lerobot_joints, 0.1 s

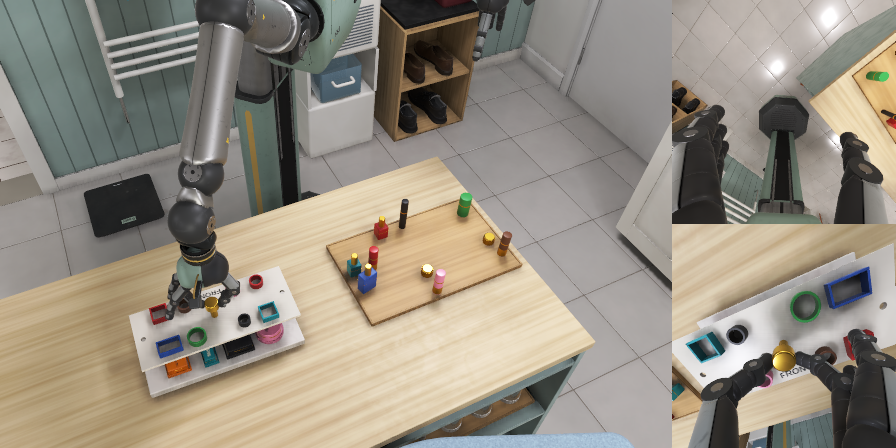R joints -8 132 -74 84 -6 48 -111, 167 -799 138, -1 -1 -100, -89 -45 1, 20, tips 0 -20 144, 23 78 145, 0 18 145, -23 78 145. L joints 143 10 -118 97 -67 49 -96, 484 28 315, 0 0 -100, 0 -100 0, 126, tips 0 76 145, 23 -74 147, 0 -74 147, -23 -74 147. Torso joints 725. Base. Camera 636 -1338 1122, -24 62 -75, 93 37 0
{"right_j1.pos": -7.7, "right_j2.pos": 132.4, "right_j3.pos": -74.3, "right_j4.pos": 83.8, "right_j5.pos": -6.3, "right_j6.pos": 47.7, "right_j7.pos": -110.7, "right_grip.pos": 16, "right_thumb_x.pos": 0.0, "right_thumb_y.pos": -19.7, "right_thumb_z.pos": 143.9, "right_index_x.pos": 23.0, "right_index_y.pos": 78.2, "right_index_z.pos": 145.2, "right_middle_x.pos": 0.0, "right_middle_y.pos": 18.0, "right_middle_z.pos": 145.5, "right_ring_x.pos": -23.0, "right_ring_y.pos": 78.2, "right_ring_z.pos": 144.8, "left_j1.pos": 143.0, "left_j2.pos": 10.2, "left_j3.pos": -118.4, "left_j4.pos": 97.0, "left_j5.pos": -66.8, "left_j6.pos": 49.5, "left_j7.pos": -96.2, "left_grip.pos": 100, "left_thumb_x.pos": 0.0, "left_thumb_y.pos": 75.7, "left_thumb_z.pos": 144.9, "left_index_x.pos": 23.0, "left_index_y.pos": -74.1, "left_index_z.pos": 146.5, "left_middle_x.pos": 0.0, "left_middle_y.pos": -74.1, "left_middle_z.pos": 146.5, "left_ring_x.pos": -23.0, "left_ring_y.pos": -74.1, "left_ring_z.pos": 146.5, "t1.pos": 724.7, "forward.pos": 0.0, "left.pos": 0.0, "turn_left.pos": 0.0}

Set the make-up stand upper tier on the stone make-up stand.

{"right_j1.pos": -7.8, "right_j2.pos": 132.8, "right_j3.pos": -74.3, "right_j4.pos": 84.7, "right_j5.pos": -6.5, "right_j6.pos": 46.5, "right_j7.pos": -110.5, "right_grip.pos": 4, "right_thumb_x.pos": 0.0, "right_thumb_y.pos": 9.1, "right_thumb_z.pos": 129.9, "right_index_x.pos": 23.0, "right_index_y.pos": 78.1, "right_index_z.pos": 145.3, "right_middle_x.pos": 0.0, "right_middle_y.pos": -23.2, "right_middle_z.pos": 120.4, "right_ring_x.pos": -23.0, "right_ring_y.pos": 77.8, "right_ring_z.pos": 144.9, "left_j1.pos": 143.0, "left_j2.pos": 10.3, "left_j3.pos": -118.3, "left_j4.pos": 97.1, "left_j5.pos": -66.8, "left_j6.pos": 49.5, "left_j7.pos": -96.2, "left_grip.pos": 100, "left_thumb_x.pos": 0.0, "left_thumb_y.pos": 75.8, "left_thumb_z.pos": 144.9, "left_index_x.pos": 23.0, "left_index_y.pos": -74.1, "left_index_z.pos": 146.5, "left_middle_x.pos": 0.0, "left_middle_y.pos": -74.1, "left_middle_z.pos": 146.5, "left_ring_x.pos": -23.0, "left_ring_y.pos": -74.1, "left_ring_z.pos": 146.5, "t1.pos": 724.8, "forward.pos": 0.1, "left.pos": 0.1, "turn_left.pos": 0.0}
